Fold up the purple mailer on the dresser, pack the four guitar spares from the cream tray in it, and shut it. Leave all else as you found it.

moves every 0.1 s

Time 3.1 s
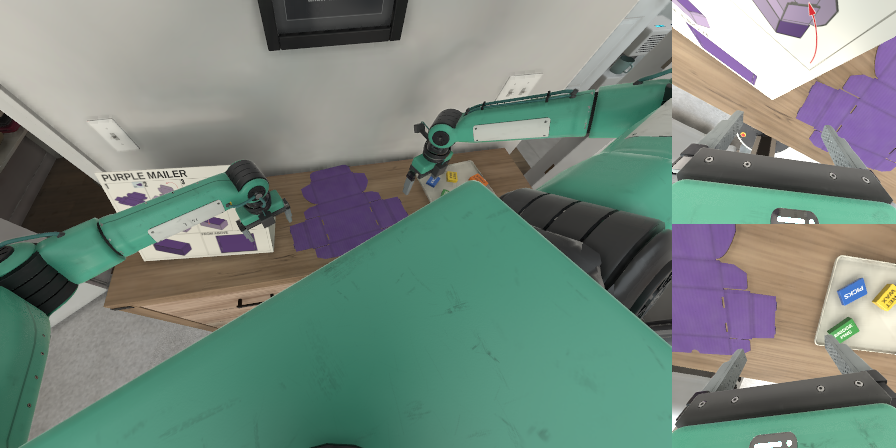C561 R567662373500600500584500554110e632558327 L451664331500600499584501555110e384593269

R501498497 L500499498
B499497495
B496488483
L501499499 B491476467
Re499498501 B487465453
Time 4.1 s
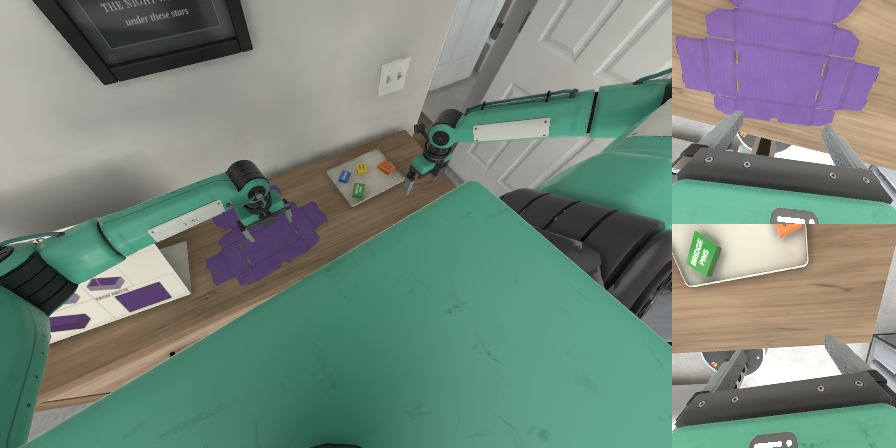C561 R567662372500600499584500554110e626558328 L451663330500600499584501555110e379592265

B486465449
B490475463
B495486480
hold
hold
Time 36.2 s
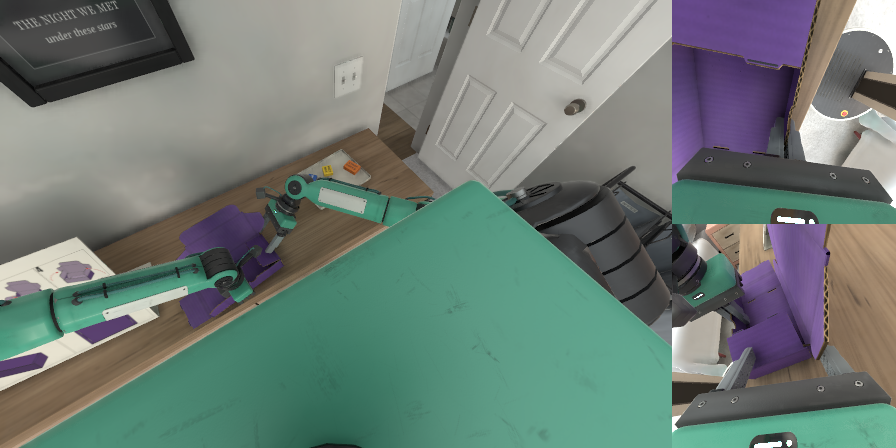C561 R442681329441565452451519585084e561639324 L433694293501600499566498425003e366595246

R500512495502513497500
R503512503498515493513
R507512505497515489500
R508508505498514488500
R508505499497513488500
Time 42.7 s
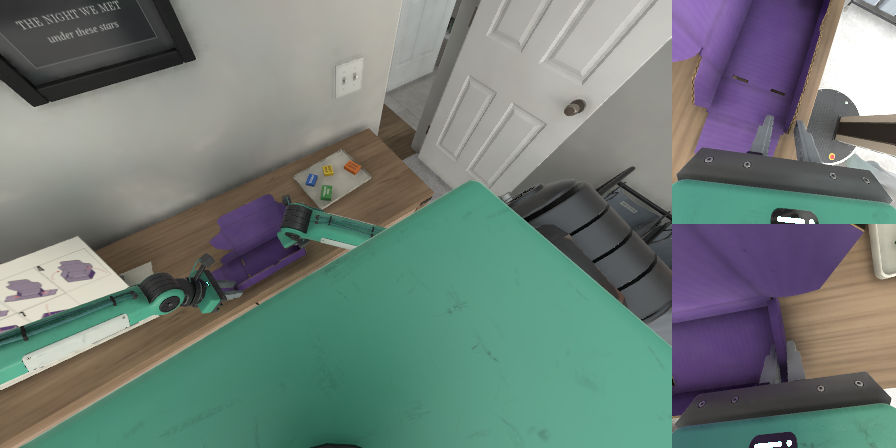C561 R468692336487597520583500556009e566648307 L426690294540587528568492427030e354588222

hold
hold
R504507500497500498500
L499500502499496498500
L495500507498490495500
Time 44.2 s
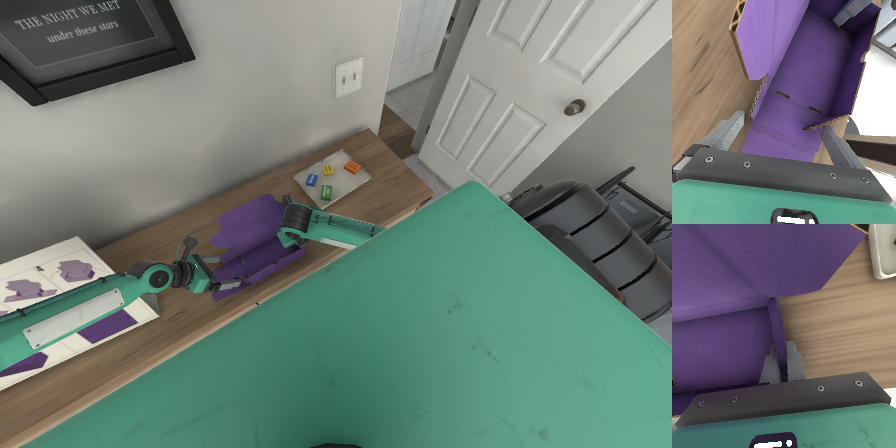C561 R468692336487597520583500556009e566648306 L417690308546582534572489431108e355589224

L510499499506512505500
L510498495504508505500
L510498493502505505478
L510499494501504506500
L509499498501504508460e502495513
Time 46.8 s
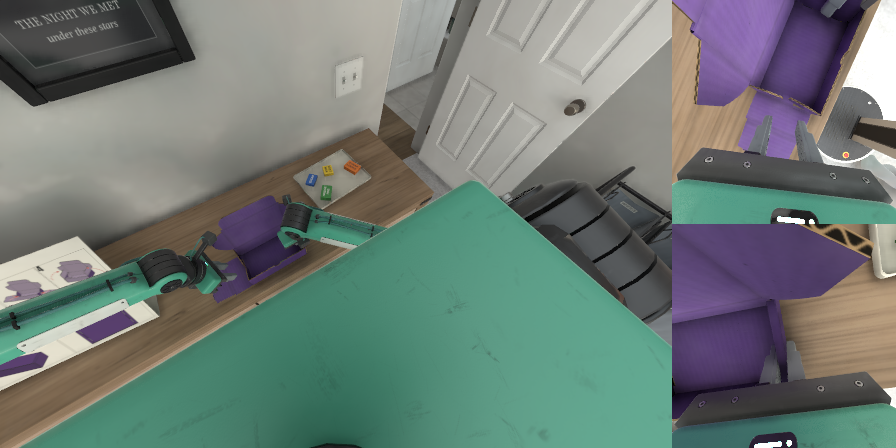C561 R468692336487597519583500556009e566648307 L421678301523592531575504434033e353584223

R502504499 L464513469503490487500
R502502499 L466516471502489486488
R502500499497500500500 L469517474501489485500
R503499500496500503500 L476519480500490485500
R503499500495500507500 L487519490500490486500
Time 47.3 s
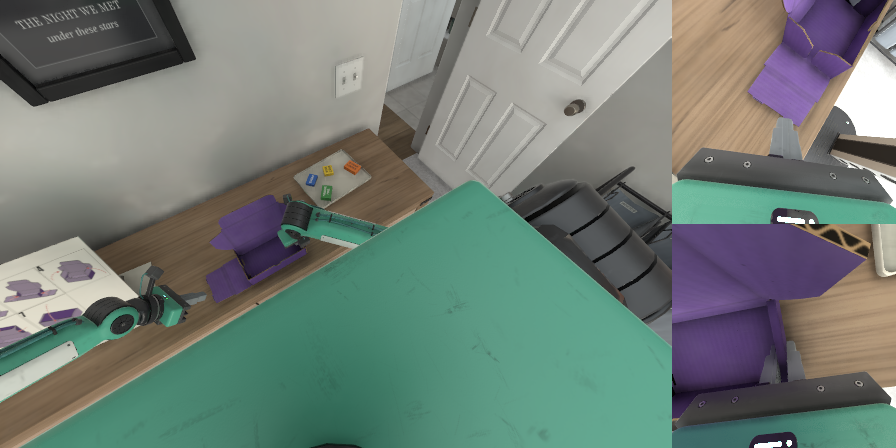C561 R469692335486598516583503556009e567648307 L403687286539582541585484450000e350582200

R503499501494500509500 L499516499499489488500e504514498
R503500501494500509500 L510511506496489491500e503510511
R502500500496500506500 L522506513494489493500
L533501521493488493500e504507533
R500500500501500498500 L531495520493487493500e505509523
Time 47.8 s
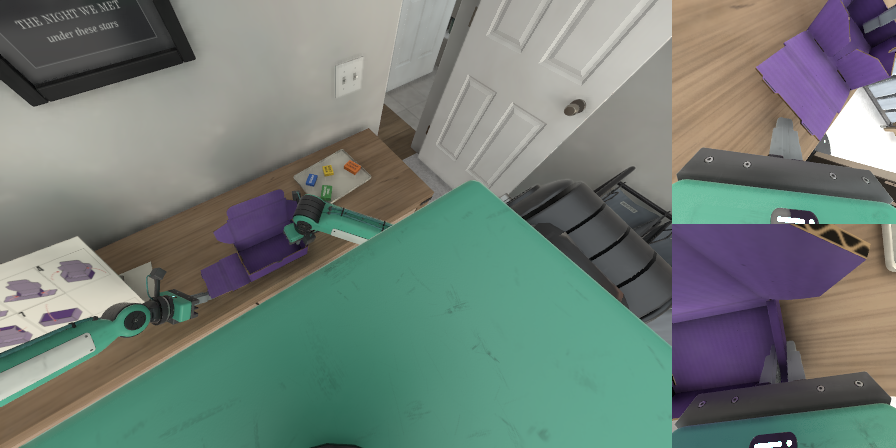C561 R469692336475596508582517555009e572647305 L410692291544578544589466470000e352586208

R500500499504500494500 L520490512493486494500
R500501498506500491500 L514485507493485493500
R499503497506500490500 L515482508494484493500
R500505498505500492500 L518482510494485493516
R502507499 L519485512493485493500
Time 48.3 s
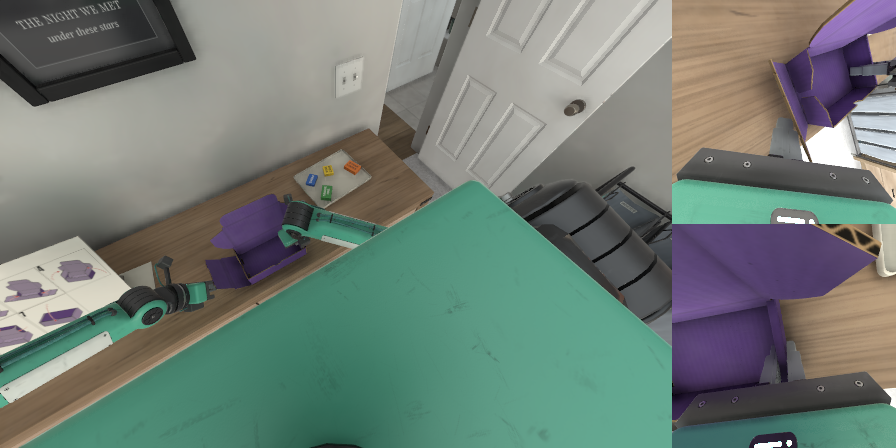C561 R468692335487597518583501556009e566648306 L419685298542578547588453499003e354592207

R503507500 L523489514493485494532
L529491516492484496500
L530494517492484498515
L526497517492485498500
L525497516494489497500
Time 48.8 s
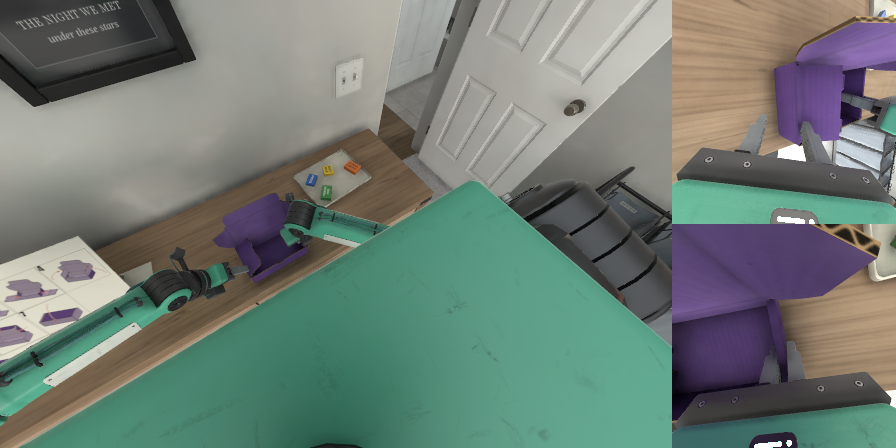C561 R469692337487597519583500556009e567648307 L430681305534582546581450531050e359604212

L513502508
hold
hold
hold
L503503504496497504500
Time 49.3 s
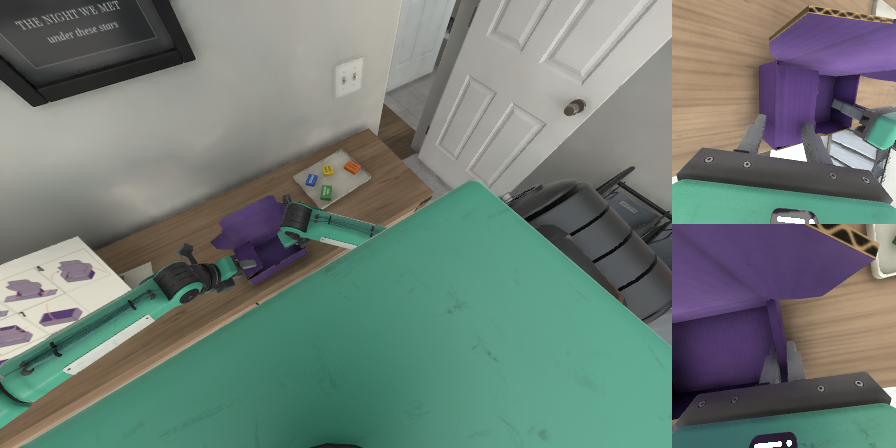C561 R468692336488597519583499556009e565648307 L433682307533583545578450536050e361606214

L505505508491494509496
L504505506490493511500e511506530
L501505503491493512493
L500507502495495514500
L500507504499496515500
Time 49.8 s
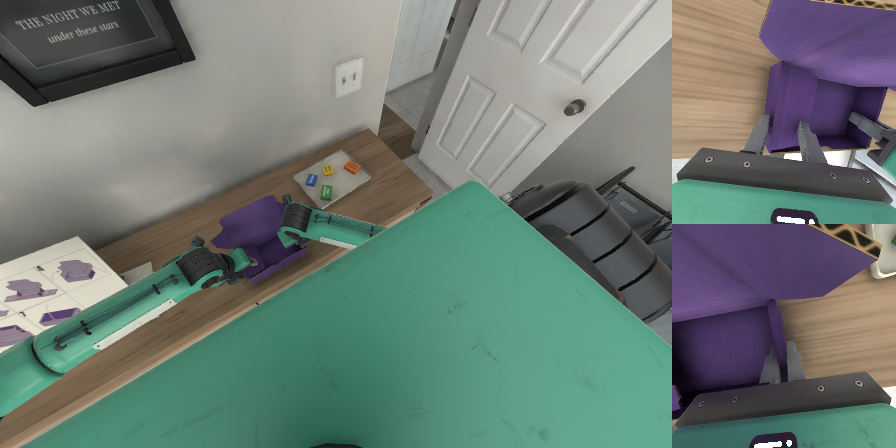C561 R468692336488597519583499555009e565648307 L433684309510594534581473551040e366609226

L497509507503496516500
L494510510507497517495
L492510511509497517500
L491511513510497516500e514512511
L490511514510497516497e514511511
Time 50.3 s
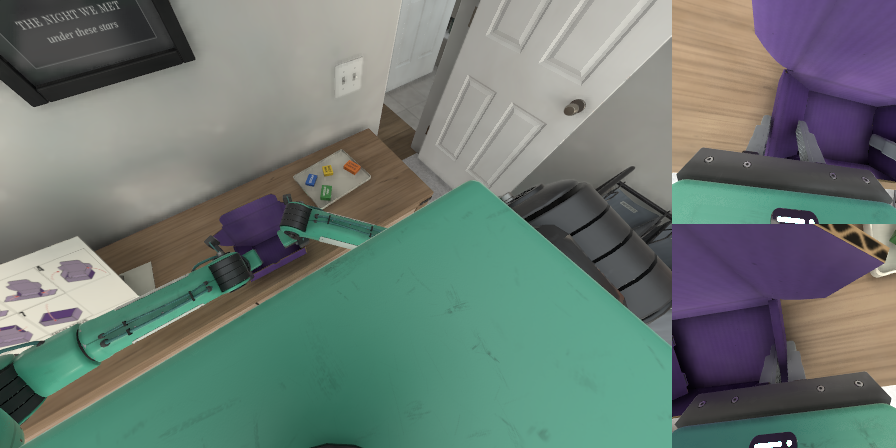C561 R468692336489597519584499554009e565648307 L430687313479588542583493555036e372615233

L489510514511498516492e514512508
L487509513511498515500e512511505
L485507510511498514500e509509504
R502507497 L483500503509499510500
R505507498 L480495496506499506500
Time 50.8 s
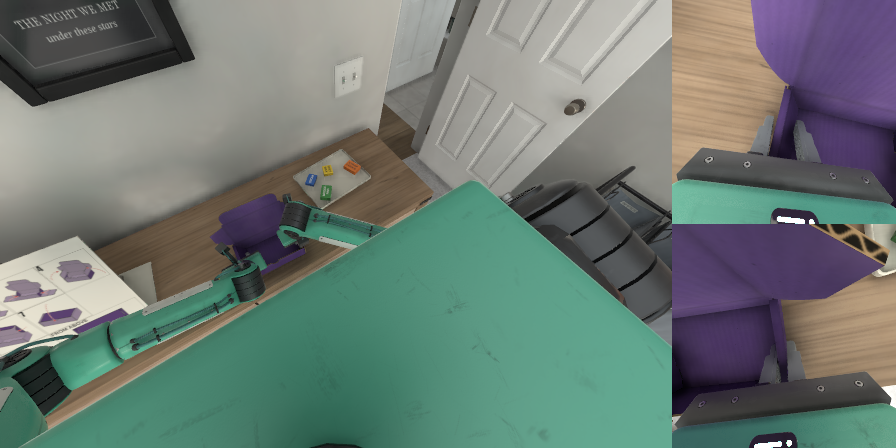C561 R468692336488598519585500553009e564648306 L424689318458572556582503557029e377619235

R506507499 L480493494505499505500
L485495496505499505500
L491504498504499504500
L493513499502498503500
L493517499501498503500e506505501
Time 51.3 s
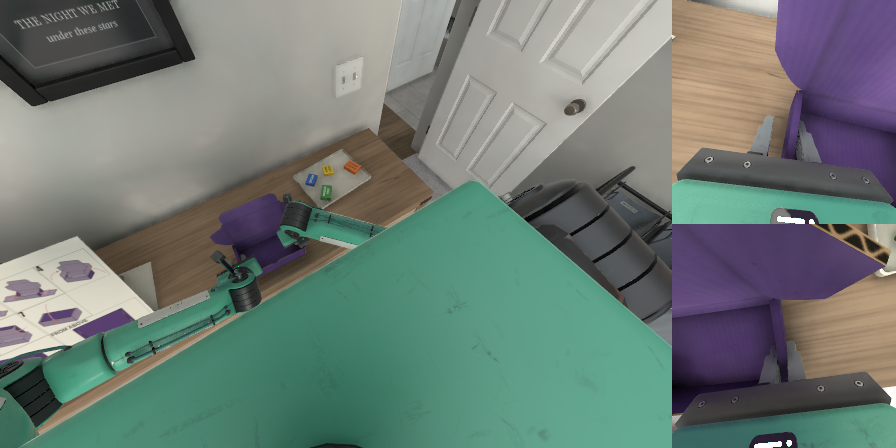C561 R468692336488598519584500554009e565648306 L421690316456566561583503556029e376620231

L493518499e506504502
L493516498
hold
L492513498499498502500
hold
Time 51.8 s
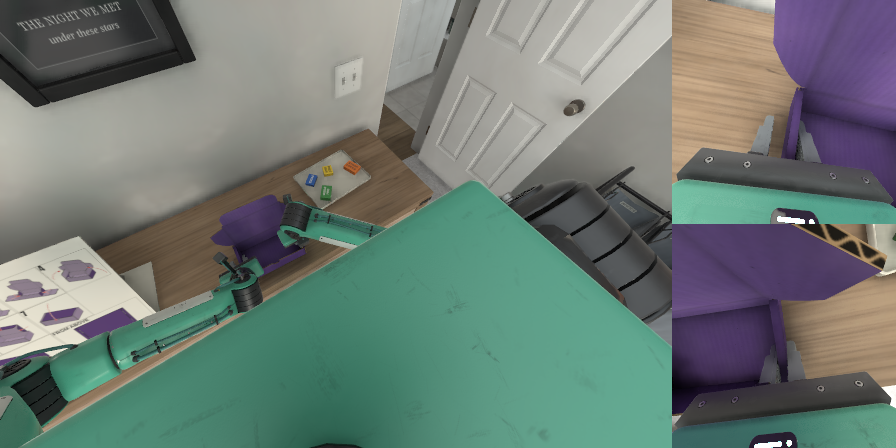C561 R468693337488598519584500554009e564648307 L421692317456566562583502556029e376621232

L494510499
R503507499 L500501503498498502500
R501507498 L508492506496498500500
R501504498 L510492503494499495500
R503501499499498500519 L510499494492501491500e493493500
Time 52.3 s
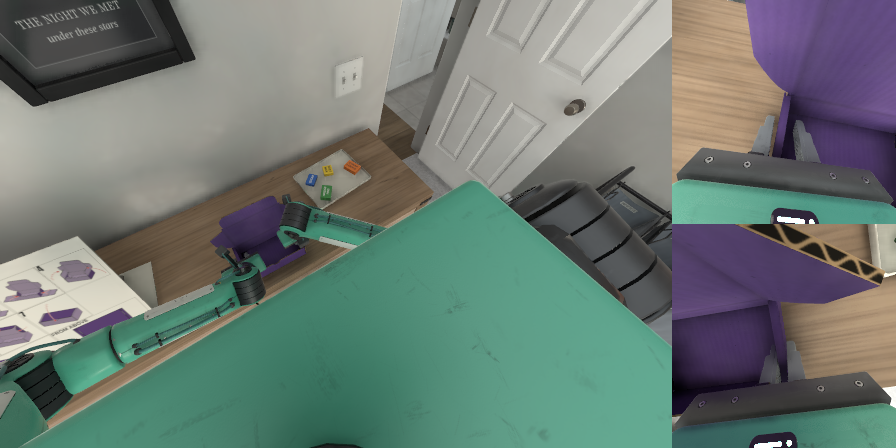C561 R468692336488598518583500555009e565648306 L424690318458571557582503557028e377620233

R503499499 L507503488490501490500e491491499
R501495498499499499500 L507502487488500490500e494491501
R503484494500495499500 L507502487487500491500e495492502
R507473491501491499500 L507502488486500491500
R509466493500487499500 L507502488486500491500
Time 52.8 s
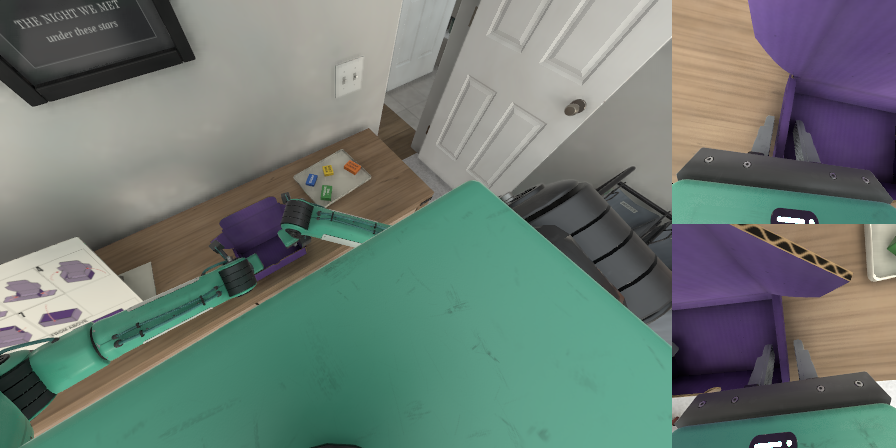C561 R470686334488598517579499562028e567647308 L428691311473588539583500556028e374616234

R508465497498484499500 L508502489486500491492
R510472502498482500500 L508502489485500490500
R512483505498482500500 L507501491486500491472
R514491505498482501500 L504501495491500494500
R513495505497484502500 L502503497
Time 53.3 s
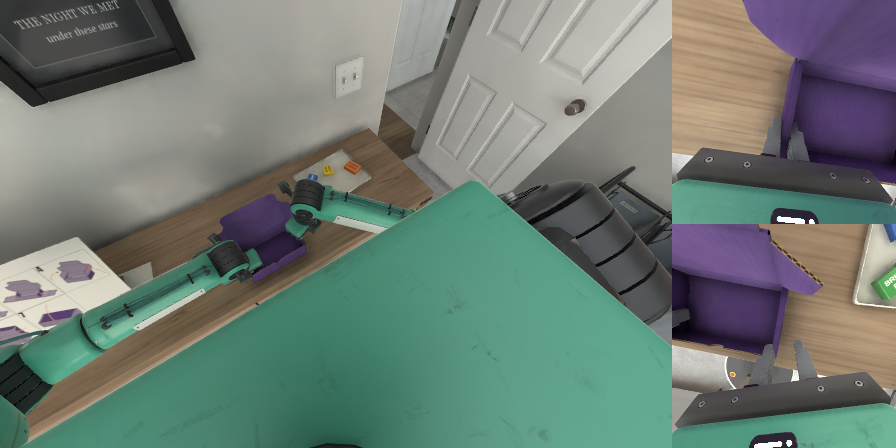C561 R475674335484598510555501583028e574641317 L431692307488598519582500557009e373614235

R509498503498491502500 L501506497
R503499501
R500500499500499500500
hold
hold
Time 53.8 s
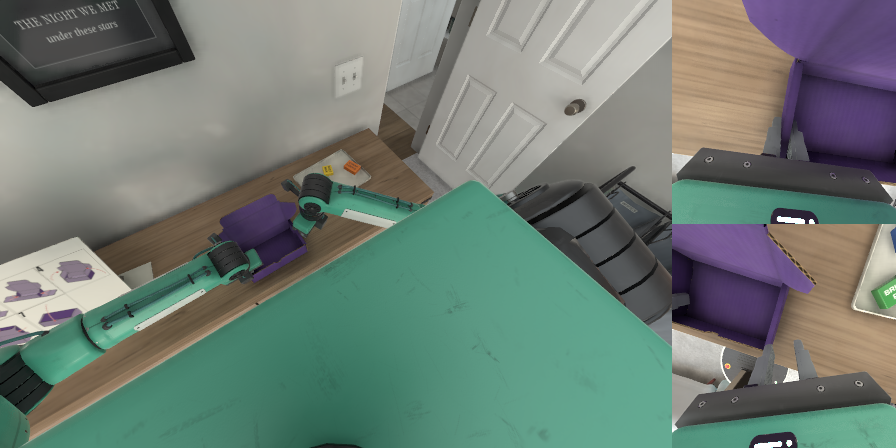C561 R477673336481598506548503588028e578639319 L431692308487597520582500557009e373615235

hold
hold
hold
R500500498
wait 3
R506499503500492501500
R513500507499484502500
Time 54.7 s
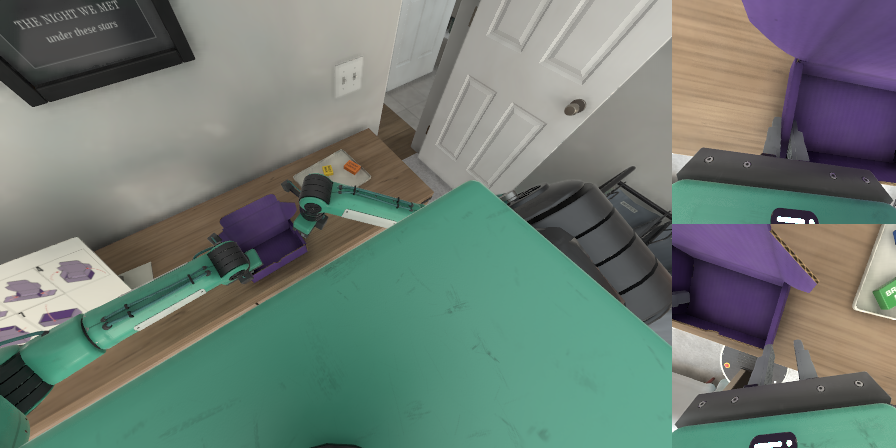C561 R478674336481598505544504590028e579638320 L431692308487597520582499557009e373615235

R517500510499482503500
R517501510499481503500
R515501510499481502500
R514500511499481502500
R513500512499481503500
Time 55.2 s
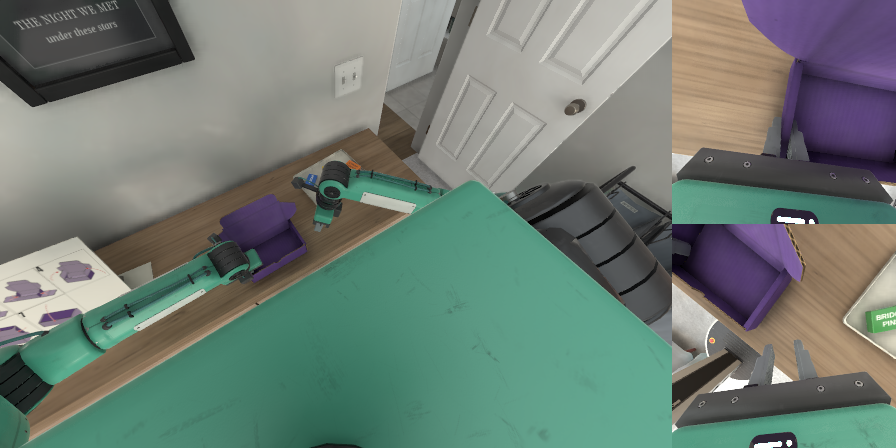C561 R487674342476597496510507599028e590629325 L431692308487597520582500557009e373615235

R512501513499481503500
R510501515499481503500
R508501515499482502500
R506501516499482502500
R505501516499481503530
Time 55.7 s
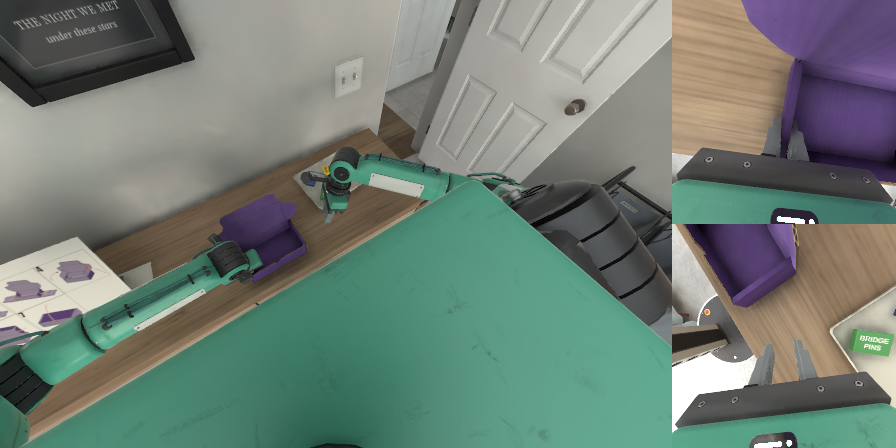C561 R491675350475595485475509596028e594622331 L431692308487597520582500557009e373614235

R503502517500481503500
R501502517500481503500
R500501517499481502500
R499501517499481502500
R499501518500481503500
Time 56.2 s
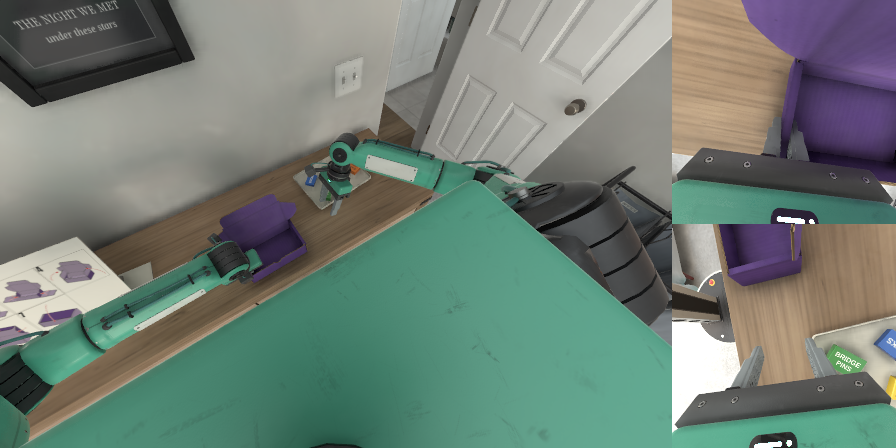C561 R492676360477594474442508581058e589619336 L431692308487597520582500557009e373614235

R499501518500481503500
R499501517499481502500
R498502516499481502500
R499502518500481503500
R499501518500481503500
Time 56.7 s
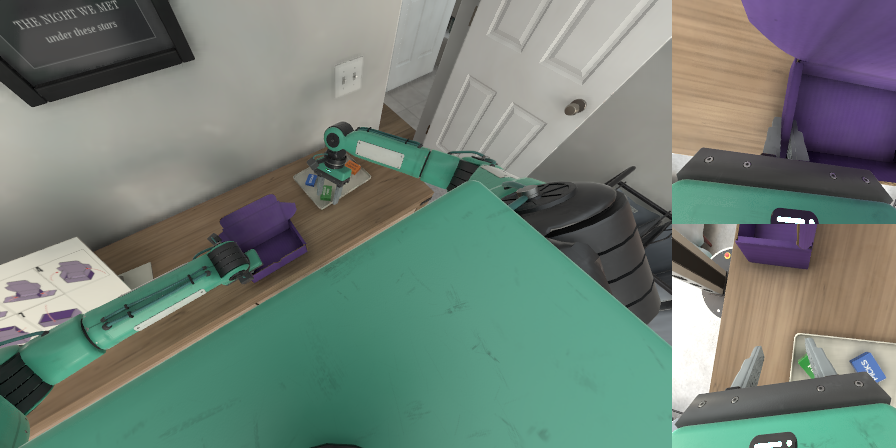C561 R492678370483592465417506556058e581618342 L431692307487597520582500557009e373614235

R499501518500481502500
R498501517499481502500
R499501516499482502500
R499501517500482503500
R499502517500481503500
